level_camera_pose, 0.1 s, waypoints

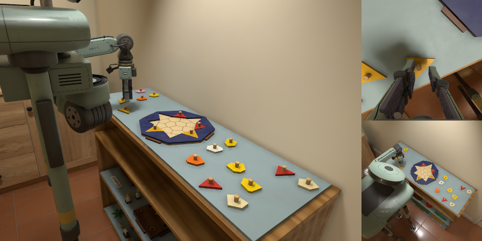R -236 371 1080, 1 100 0, 11 0 -99, 26. Base. Camera 457, 2 41 91, 100 -5 0
R441593520501600500511500401026 B500500500

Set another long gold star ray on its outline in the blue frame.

R438593522500600500511500401026
